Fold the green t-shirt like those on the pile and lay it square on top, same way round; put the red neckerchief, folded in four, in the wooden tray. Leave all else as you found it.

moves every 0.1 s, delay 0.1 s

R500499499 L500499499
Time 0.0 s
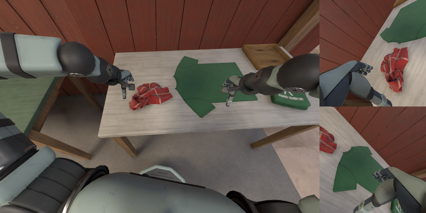C557 R569600333500600500515500599081t513490603i518589604m503590605r489590602e604525260 L466603340500600500485500401081t513510603i518411604m503411605r489410602e408526287 E510557

E491498
E468493
E435486
E402479
E377474
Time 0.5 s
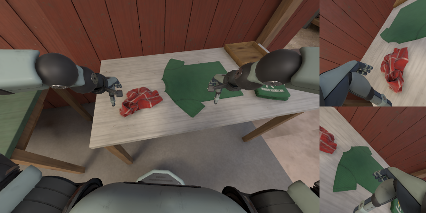C555 R552600342500600500498500600081t513490603i518589604m503590605r489590602e599525276 L449603332500600499501499400081t513510603i518411604m503411605r489410602e401526270 E500555

E365471
E366471
E380474
E406479
E442487
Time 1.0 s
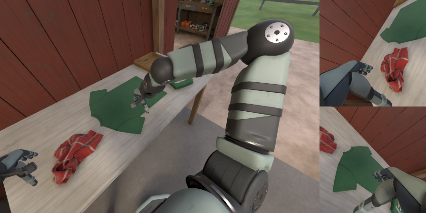C546 R473602348500600500435500576081t513490603i518589604m503590605r489590602e552527327 L400605274501600500565499424081t513510603i518411604m503411605r489410602e403528196 E460547

hold
hold
hold
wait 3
E501501
E516508
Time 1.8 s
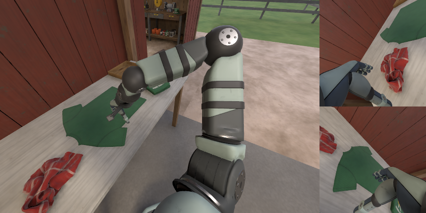C544 R457603342500600500425500566081t513490603i518589604m503590605r489590602e538528333 L395606259501600500575499434081t513510603i518411604m503411605r489410602e410529181 E452545

E545522
E576538
E596548
E595548
E574537
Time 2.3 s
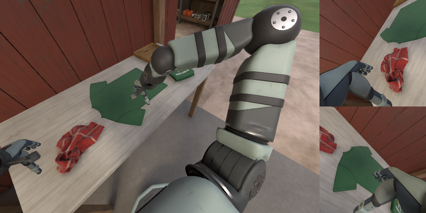C552 R486601352500600500444500583081t513490603i518589604m503590605r489590602e562526321 L405604287500600500555499417081t513510603i518411604m503411605r489410602e399527209 E467553

hold
hold
hold
hold
hold
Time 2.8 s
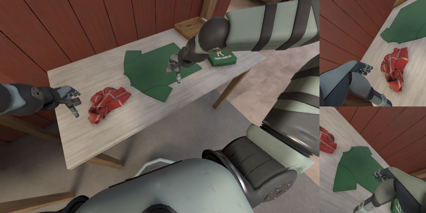C559 R516599354500600500467500595081t513490603i518589604m503590605r489590602e582524305 L422602312500600500532499405081t513510603i518411604m503411605r489410602e396525238 E482560

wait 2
B501499500
B504495502
B508488504
B512480506
B517474508
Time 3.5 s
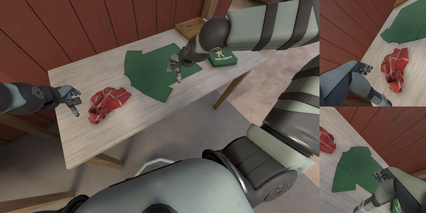C559 R517599354500600501467499595081t513490603i518589604m503590605r489590602e583524306 L422602313501600500532500405081t513510603i518411604m503411605r489410602e397525239 E482560

B521468511
B525463512
B528458514
B531454515
B533451517
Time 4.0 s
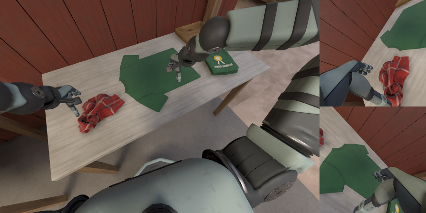C559 R517599354500600500468500595081t513490603i518589604m503590605r489590602e582524306 L422602313501600500532500405081t513510603i518411604m503411605r489410602e396525239 E482560

B535447518
R501500499 B537444518
B539443519
B539442519
B539442519
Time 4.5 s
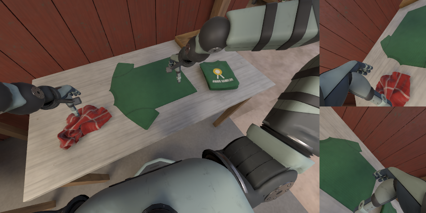C559 R516599354500600500468500595081t513490603i518589604m503590605r489590602e582524306 L422602313500600500532500405081t513510603i518411604m503411605r489410602e396525238 E482560

B539443519
B537445519
B535446518
B534449517
B532454515
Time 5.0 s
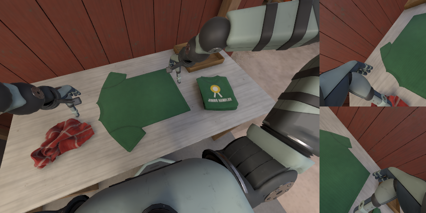C559 R517599353500600500468500595081t513490603i518589604m503590605r489590602e582524305 L422602312500600499532499405081t513510603i518411604m503411605r489410602e396525238 E482560

B528458514
B525462512
B521468511
B517474509
B513480507
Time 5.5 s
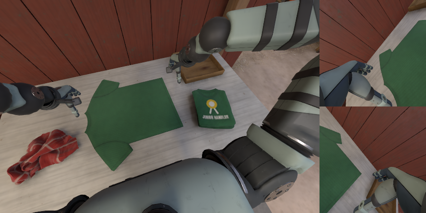C559 R516599353500600500467500595081t513490603i518589604m503590605r489590602e582524304 L422602312500600499532499405081t513510603i518411604m503411605r489410602e395525237 E482560

B509487504
B504494502
hold
hold
hold
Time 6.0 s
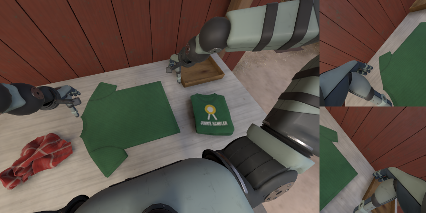C559 R516599353500600500467500595081t513490603i518589604m503590605r489590602e582524304 L422602312500600499532499405081t513510603i518411604m503411605r489410602e395525237 E482560

hold
hold
hold
hold
hold
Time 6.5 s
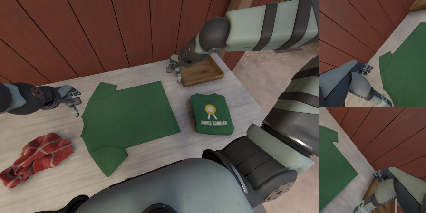C559 R517599354500600500468500595081t513490603i518589604m503590605r489590602e582524305 L422602312500600499532499405081t513510603i518411604m503411605r489410602e396525238 E482560

R497503505t500502501i500498501m500498500r500498500 L498501510t500498501i500502501m500502500r500502500
R493508512t500505501i500495501m500494500r500495500 L496502523t500495501i500505501m500506500r500506500
R490512517t500508501i500491501m500491500r500491500 L495505532t500492501i500509501m500509500r500509500
R489514519t500510501i500490501m500489500r500490500 L495507536t500490500i500510500m500511500r500510500
R489516519t500511500i500490500m500489500r500489500 L494508538501501500500t500489500i500510500m500511500r500511500
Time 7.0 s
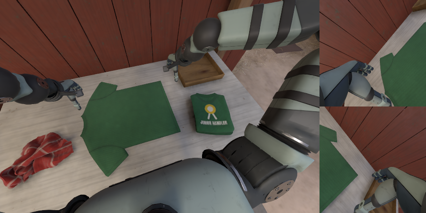C559 R514602358500600500468500595077t513494604i518584606m503584605r490585602e578525309 L420603321500600499532499405077t513506604i518416605m503416605r490415602e397526245 E482560

R488517519500501500500t500511500i500490500m500489500r500489500 L494510539t500489500i500510500m500511500r500511500
R487519519t500510500i500490500m500489500r500489500 L494514540t500489500i500511500m500511500r500511500
R487522519t500510500i500490500m500489500r500489500 L493517541t500497500i500502500m500501500r500506500
R488525518t500502500i500497500m500496500r500495500 L493520540t500486499i500507500m500503500r500505500
R488525517t500509499i500496499m500498499r500495500 L494523538501501500500t500499500i500501500m500502500r500501500
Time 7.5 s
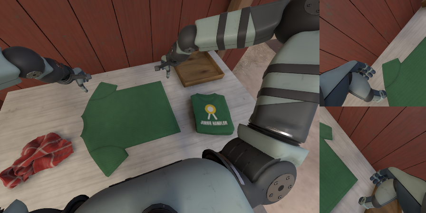C559 R507613369501600500468500595046t513509605i518568606m503568605r490568602e567530317 L416611343500600499532499405047t513491604i518431605m503431605r490431602e403531262 E482560

R488526515t500499500i500498500m500499500r500499500 L495525536t500497500i500505500m500505500r500503500e511527532
R489527513500501501500t500503500i500495500m500496500r500496500 L495525533t500499500i500502500m500501500e511529530
R490527510i500499500m500498500 L495526530t501485498i500508499m500503499
R491526508t501515498i500493499m500497500 L496526527t500499500i500501500m500502500
R492526506501500500500t500501500i500499500m500499500 L496527523t500495499i500504499m500504499r500501500
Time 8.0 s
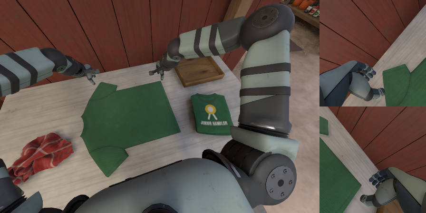C559 R500628377500600499469501595037t513514605i518563606m503563605r490563602e557540324 L412625363500600500531499405037t513484604i518436605m504433605r490434602e409544277 E482560

R493526505t500502500i500499500 L497528520501501500500t499507501i500497500m500501500
R494525504t499496500m500499500e489522509 L497529516
R495523503 L498529513
R496520501t500499500 L498526510
R497516500 L499521507
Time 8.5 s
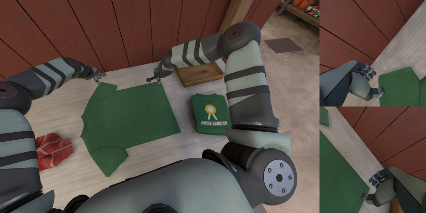C559 R496644380500600500469500595032t512517604i518561605m503562605r490562602e550551329 L409643374500600500530500405037t512485605i518436605m504435605r490435602e417562288 E482560

R499509499 L500512502
hold
hold
R500498499
hold
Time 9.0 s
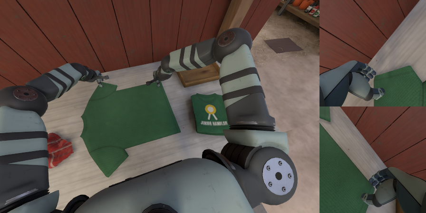C559 R495647381500600500469500595032t513517604i518561605m503562605r490562602e549553330 L409647376500600500530500405037t512486605i518436605m504435605r490435602e418565289 E482560

L500499499
hold
R500498498
hold
hold
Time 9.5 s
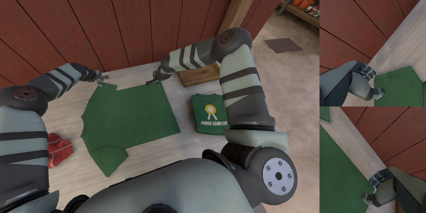C559 R495647381500600500469500595032t513517604i518561605m503562605r490562602e549553330 L409647376500600500530500405037t512486605i518436605m504435605r490435602e418565289 E482560

hold
R501503500 L500503499
R502507501 L500506499
R502508501 L500508499
R502507500 L500507499
R501504499 L500504499
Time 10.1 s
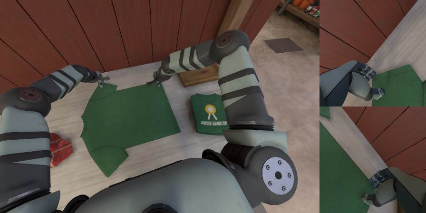C559 R496650381500600500469500595032t513517604i518561605m503562605r490562602e549555330 L409650376500600500530500405037t512486605i518436605m504435605r490435602e418568290 E482560

hold
R500499499
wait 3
L500498498
L500498497
hold
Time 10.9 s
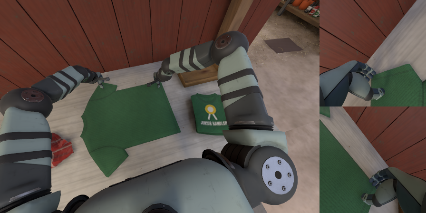C559 R496651381500600500469500595032t513517604i518561605m503562605r490562602e549556330 L409651376500600500530500405037t512486605i518436605m504435605r490435602e418568290 E482560

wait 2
R500500499
R500502499 L501501498
R501503499 L501502498
R501503499 L500503498
R500502499 L500503499
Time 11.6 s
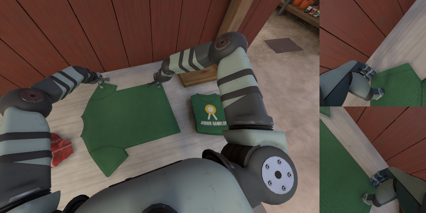C559 R496652381500600500469500595032t513517604i518561605m503562605r490562602e548556330 L409651376500600500530500405037t512486605i518436605m504435605r490435602e418568290 E482560

R500502499 L500503498
R500503499 L500503498
L500503498
R501503498r500498500 L501503498t500498500i500503501m500503501r500503500
R501503497t501513498i500494499m500497500r500494500 L501502498t501490499i500504500m500502500r500505500
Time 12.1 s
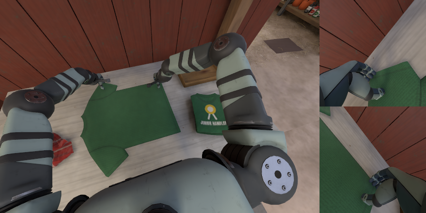C559 R496652382500600501469499595032t513516604i518561605m503561605r490562602e548557331 L409653376500600500530500405037t512486605i518436605m504435605r490435602e418570290 E482560

R501503496499500500500t502525493i500487497m500493498 L501503497t502478495i500511498m500505499r500505500
R502503496t504533487i499481494m500490497 L501503495t504467488i500518495m500509497r500505500
R501503496t503526488i499484495m500491497r500496500 L501503495t503470487i499518495m500510497r500505500
R501502496t502515493i500488497m500493499r500496500 L501502495t502480491i499514496m500509498r500505500
R501502495i500487496m500495499r500495500 L501502495t501488495m500507499r500505500
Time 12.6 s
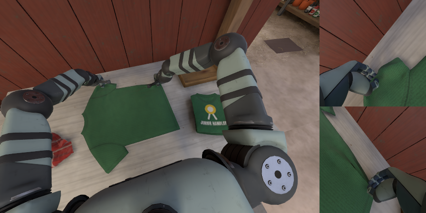C559 R496653381500600500469500595000t514540598i517551603m503553602r490555602e548557331 L409654375500600501530501405001t515460598i518449603m504444603r490442602e418570290 E482560

R502503495t502511495m500495499r500496500 L501502495i500512496r500505500
R502503495t502512494i499485494m500495499r500496500 L501503495t502488494i500514495m500506499r500505500
R502504495t502512494i499484494m500495499r500496500 L501504495t502487493i500516495m500506499r500504500
R502504495t502513494 L501504494r500503500
R502504495i500482493m501495499r500498500 L501504494t502486492i500517494m500506498r500502500
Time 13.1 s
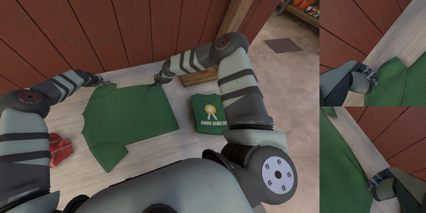C559 R496653380500600501469499595000t514543598i517551604m503548602r490549602e549556331 L410654374500600501531501405000t514458598i517448604m503449603r490449602e416569289 E482560

R502504495t503514493m501494499r500498500 L502504494t502485492r500503500
R502504495i500481492r500498500 L502504494498500500500i499517493m501506498
R502504495t502515492i498481492m500494498r500498500 Lt501484491i498518493
Rr500498500 L501504496
Rt501515491i496481492m500494497r500498500 Lt502484491m500505498r500501500
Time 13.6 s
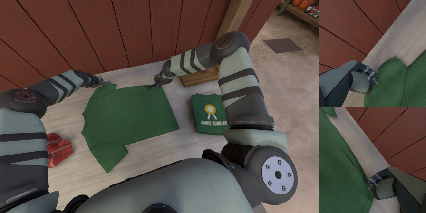C559 R497652379499600501469499595000t515544599i520549605m504545603r490546602e549556331 L410654373500600501531501405000t514458599i517448605m504452603r490452602e415568289 E482560

Rt502510494i496491496r500498500
Rt502508496i497494498m500496499r500498500 Lt502483491i501519493m500505498
R500499499500500500500t499483510i498508505m500503504 L500500499500500500500r500501500
Rt499485509i498505504m500501503r500496501 Lt502483490m500506498
Rt500487508i498502503m500500503 Lt501482489i497520492m500505498r500502500
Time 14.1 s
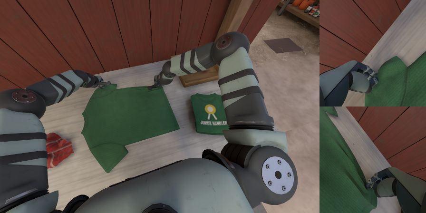C559 R497653378500600500469500595000t513551597i520539602m503541602r490542602e549556331 L410654372500600501531501405000t516458600i520448605m504454603r490453602e415567289 E482560

Rt500491506i499499501m500498502 Lm500505498
Rt501493505i499498500m500497502 Lr500502500
Rt501497502i499496499m500499500 Lt502483490i492512494m501506498
R501503499t503512495i497486494m501494497
Rt505523486i496479489m501491494 Li493513494
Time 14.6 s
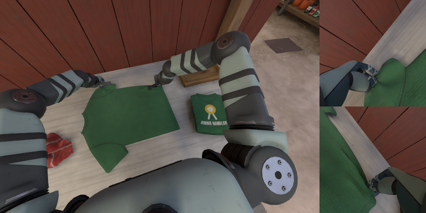C559 R497652378500600501469499595000t512546602i519543606m503539605r490539603e550555331 L410654372500600501531501405000t514455599i524454604m503454603r490456602e415567289 E482560

Rt505526484i495478488m501490494 Li495516493m501507497r500501500
Ri494481490 Lt504484490
Rt505521486m501494497 Lm501508497
Ri496482490 Li497519491r500501500
hold
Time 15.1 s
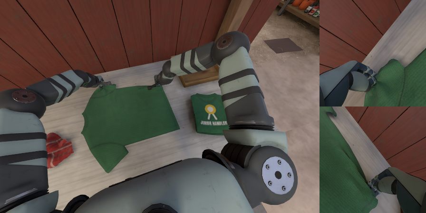C559 R497652378500600500469500595000t511552600i518540605m504534602r490538602e550556331 L411653372500600501530501405000t512454599i518451606m503453604r490457602e415567289 E482560

Ri496481489 Lt504483490
Lm501509496
Rt507519487m501496498
hold
Lt503483489
Rt507518488
Ri497484491
hold
hold
Ri497483490
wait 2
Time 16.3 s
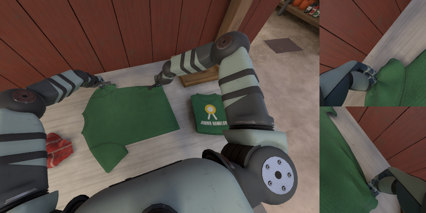C559 R497653378500600500469500595000t510554599i518537604m504533602r490538602e550556331 L410653372500600501531501405000t513454599i521451606m504453605r490457602e415567289 E482560

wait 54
R501499499
R501496500
R500493501
R500491501
R500491501
R500491501
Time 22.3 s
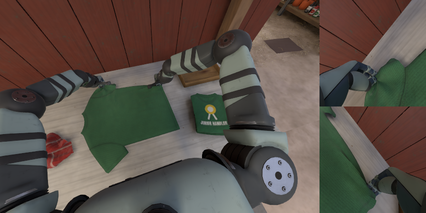C559 R497650379500600500469500595000t510554599i518537604m504533602r490538602e550554330 L410653372500600501531501405000t513454599i521452605m504453605r490457602e415567288 E482560

R499492501
R499493500
hold
hold
hold
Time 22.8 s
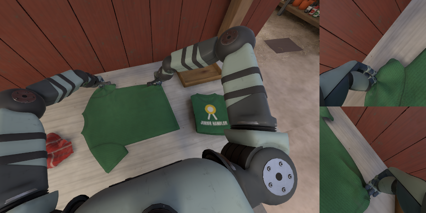C559 R497647379500600500469500595000t510554599i518537604m504533602r490538602e550552330 L410653372500600501531501405000t513454599i521452605m504453605r490457602e415567288 E482560

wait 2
R501500499
Rt503483506i500504502m499509503r500504500
Rt502482505i500505502
Ri500504502
Ri500501500m499508503
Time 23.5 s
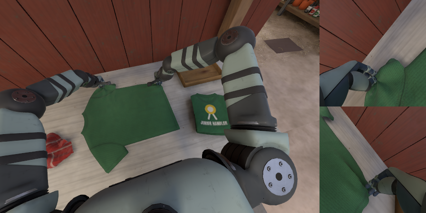C559 R497647379500600500469500595000t511551599i518542605m504534602r490541602e550552330 L410653372500600501531501405000t513454599i521452605m504453605r490457602e415567288 E482560

Rt500487505i501501500m498509503
Rt500489505i501501499m498508503
Rm498509503
Rt499489506i501502500
Ri502504501
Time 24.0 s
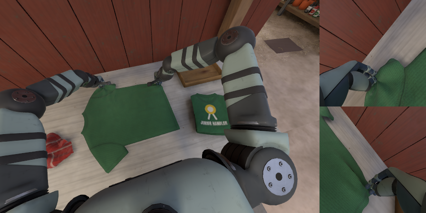C559 R497647379500600500469500595000t511550599i518538603m504535600r490542602e550552330 L410653372500600501531501405000t513454599i521452605m504453605r490457602e415567288 E482560

Ri502504501
Ri501503500m498506503
Ri501503500
Rt498490504
R500499499500501500500t498488504m499505502r500501500
R500499499500505500500t497479506i502511503m498514504r499510501
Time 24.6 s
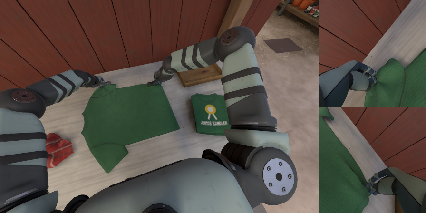C559 R497647379500600500469500595000t512548601i520540602m503538601r490542603e550552330 L410653372500600501531501405000t513454599i521452605m504452605r490457602e415567288 E482560

R499499499500508500500t497468506i503523504m498525504r499519501
R499499499500510500500t496464505i502529502m498527503r499521500
R500499500500512500500t499474501i500521500r500519500
R499499500500513500500t501484498i499512499m501512499r501510499
R499499500500515500500i498504500m502507500r501506499
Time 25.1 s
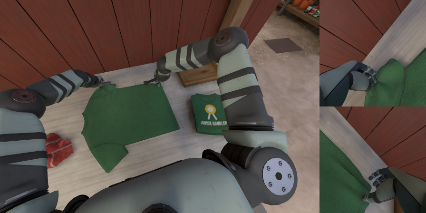C559 R497647379500600500487500599038t509515606i522567605m501564604r489566603e546553330 L410653372500600501531501405000t513454599i521452605m504452605r490457602e415567288 E482560

R499499499500516499500t502495499i498501500
R499498499500516499500m501501501
R499498499500516500500t501500500i498499500
R500499499500517500500
R499499500500517500500t501501500
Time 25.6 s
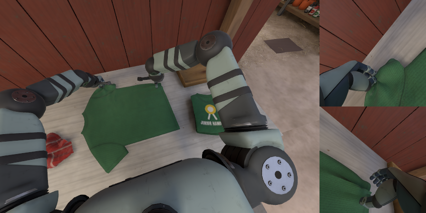C559 R496646379500600500517500599048t511509605i519569605m503569605r490569602e537555329 L410653372500600501531501405000t513454599i521452605m504452605r490457602e416567288 E482560

R499499500500516499500
R499498499500515499500i499500501m501499501
R499499499500514500500
R500499500500513500500
R500499500500511500500i500499500
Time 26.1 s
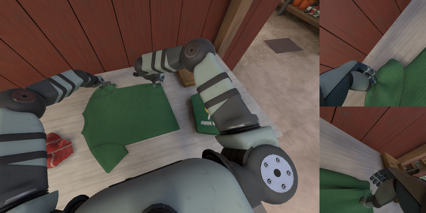C559 R495646380500600500545500589047t512509605i518569606m504569606r490570602e528559327 L411653372500600501531501405000t513454599i521452605m504452605r490457602e416567288 E482560

R500499499500509500500
R501499499500507500500
R500499499500504500500
hold
hold
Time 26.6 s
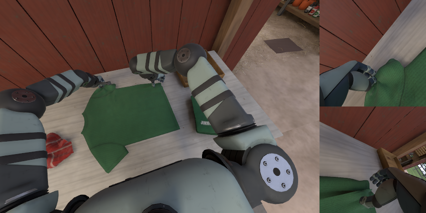C559 R495646380500600500557500582046t512510605i518568606m504568606r490570602e523561326 L411653372500600501530501405000t513454599i521452605m504452605r490457602e416567288 E482560

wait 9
R500500500500501500500
R499500502500502500500e490502496
R499501503500503500500
R498501503500503500500
R498504502500503500500
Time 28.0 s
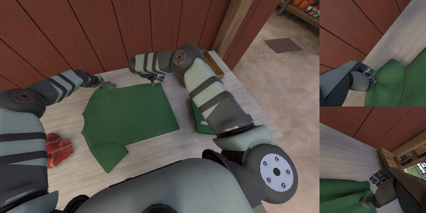C559 R495646381500600500559500581046t512510605i518568606m504568606r490570602e520562325 L411653372500600501530501405000t513454599i521453605m503452605r490457602e416567288 E482560

R499504501500504499500e487508494
R500505500e488508495
R500506500501501500500e491508497
R502507499
R502506499
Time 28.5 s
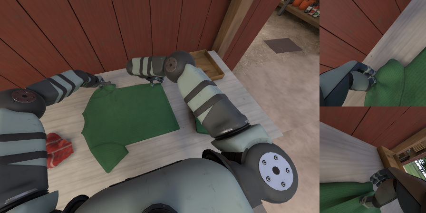C559 R494649382501600500563500578046t512510605i518568606m504568606r490570602e515565323 L411654372500600501530501405000t513454599i521453605m503452605r490457602e416567288 E482560

R501504499 Li496517492
hold
hold
hold
Li498518491
R501500499500501500500
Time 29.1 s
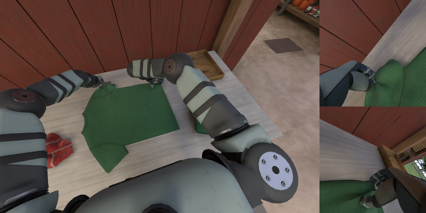C559 R494651382500600500562500578046t512510605i518568606m504568606r490570602e515566323 L411654372500600501530501405000t511453599i518453605m503452605r490457602e416567288 E482560

hold
R501501499 Lr500501500
R501502499
R501502499
R501502499
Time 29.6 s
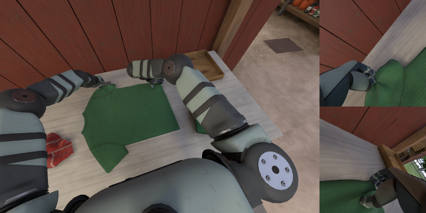C559 R494652382500600500563500577046t512510605i518568606m504568606r490570602e515567323 L410654372500600501530501405000t512453599i520453605m503452605r490458602e416567288 E482560

R501502498i500499500m500498500r500499500
R500502497t501499500m500499500r500497500
R499502497t501505499i500497499m500498499r500493500
R498502496t501511498i500494499m500496499
R498501495t501515498i500491499m500495499r500495500
